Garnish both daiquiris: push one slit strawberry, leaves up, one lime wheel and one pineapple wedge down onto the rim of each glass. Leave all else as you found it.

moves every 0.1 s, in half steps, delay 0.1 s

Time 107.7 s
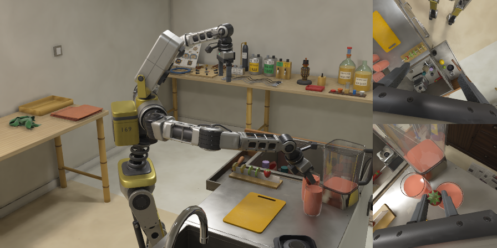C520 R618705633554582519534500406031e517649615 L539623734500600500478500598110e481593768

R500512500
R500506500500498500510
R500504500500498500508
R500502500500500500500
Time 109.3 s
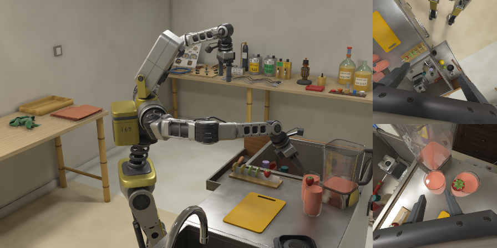C520 R607697652558582504507499400042e515640614 L539623734500600500478500598110e481593768

R455518587502540500500
R454522585502542500500
R456526585502542502500
R456530585500540502500
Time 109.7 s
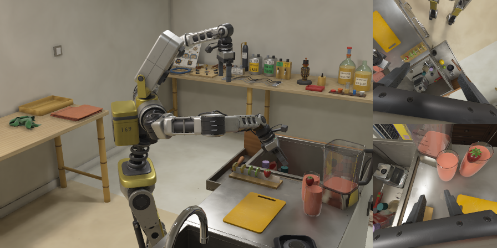C520 R598701670556582487478500402042e522637623 L539623734500600500478500598110e481593768

R456536583500538500500
R457540580502538500500
R463548569502532500500
R472552553500526500500
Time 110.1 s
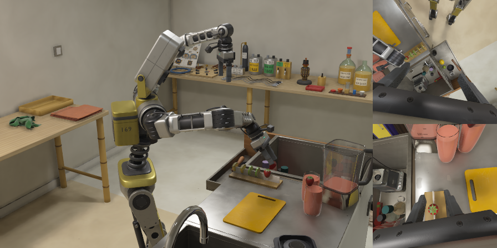C520 R589708685552582474455500410042e530638636 L539623734500600500478500598110e481593768

R486544530500516500500
R494530511
R500516498
R500506498
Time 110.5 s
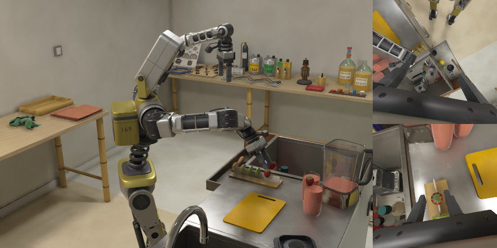C520 R586716690549582469447500415042e534643646 L539623734500600500478500598110e481593768

hold
hold
R500508500
R502518500502502502500
R502532500
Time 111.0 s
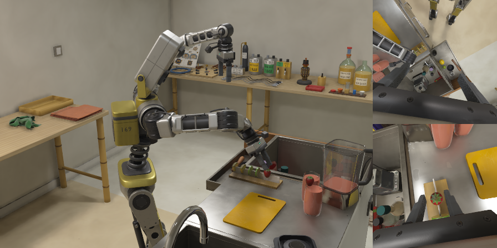C520 R587718690548582470447500415042e535644646 L539623734500600500478500598110e481593768

R500540502
R498536500
R500524500
R500512500
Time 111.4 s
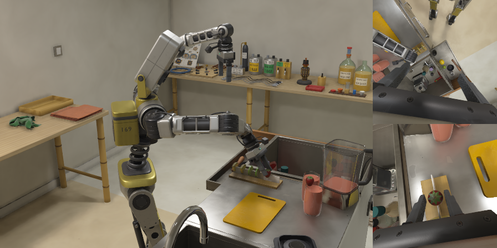C520 R587725690548582470446500416042e536648647 L539623734500600500478500598110e481593768

hold
hold
R500500500500500500497
R500500500500500500496
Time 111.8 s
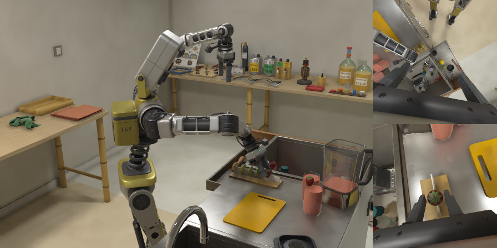C520 R587726690548582470446500416039e536648647 L539623734500600500478500598110e481593768

R500500500500500500497
hold
R500500500500500500497
hold
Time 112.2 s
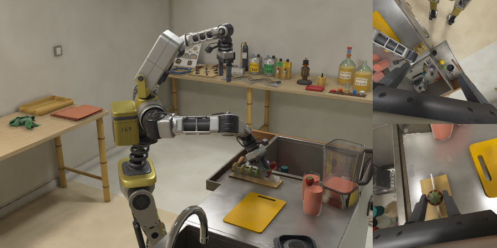C520 R587726690548582470446500416033e536648647 L539623734500600500478500598110e481593768

R500500500500500500497
hold
R500498500
R500486500
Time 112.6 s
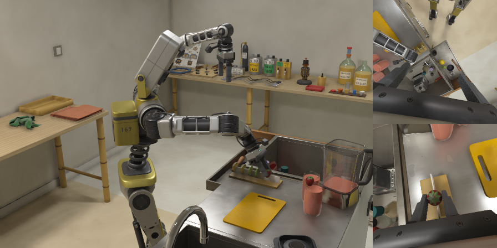C520 R587726690548582470446500416031e536648647 L539623734500600500478500598110e481593768

R502470498500500500497e498480498
R507444492500494500508e490464484
R515424485500486500500e483458469
R534418468500476500500
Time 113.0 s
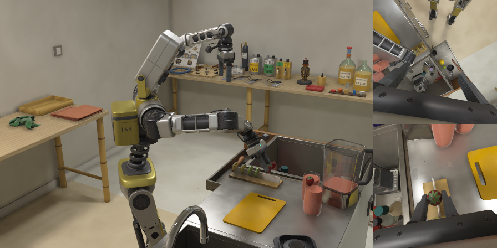C520 R588715689550582472451500413031e534642643 L539623734500600500478500598110e481593768

R551424453500470500500
R565434439500466500500
R570442434500462500500
R574452432500462498500
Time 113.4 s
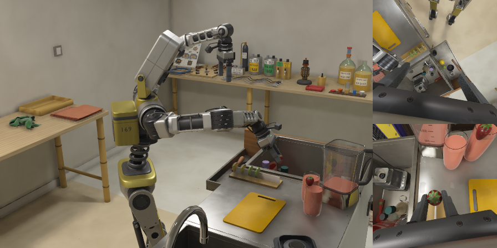C520 R601701677555582485473500404031e527638631 L539623734500600500478500598110e481593768

R574458432500462498500
R576466431500464500500
R576472431500466500500
R565484438500472498500
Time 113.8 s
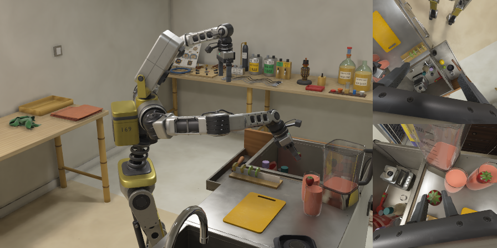C520 R617693663557582500499501400031e525640626 L539623734500600500478500598110e481593768

R551496451498480498500
R529510473498488498500
R511520492
R502516498
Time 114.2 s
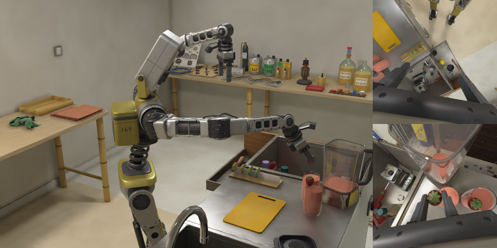C520 R624694656557582505509500400031e526644627 L539623734500600500478500598110e481593768

hold
hold
hold
R498506502
R496514503e502498502
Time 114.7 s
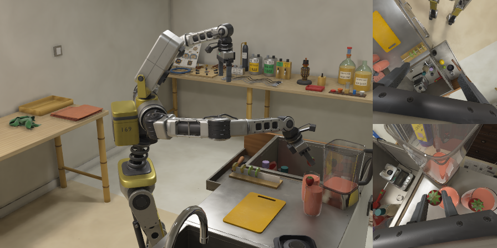C520 R624695656557582505508500400031e526644627 L539623734500600500478500598110e481593768

R496528503e502502502
R498534502
R498532500
R500520500
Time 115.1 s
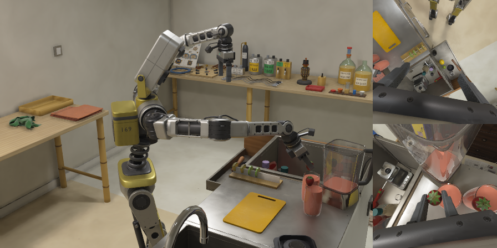C520 R624702656557582505508500400031e526645627 L539623734500600500478500598110e481593768

R500510498
R500504500
hold
hold
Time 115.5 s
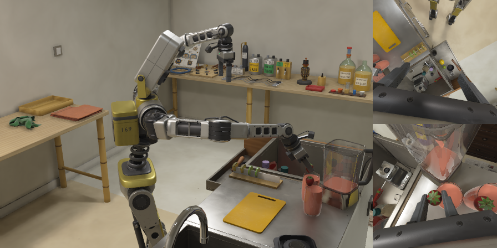C520 R624703656557582505508500400031e526646627 L539623734500600500478500598110e481593768

R500504500
R500512500
R500516500
R500516500
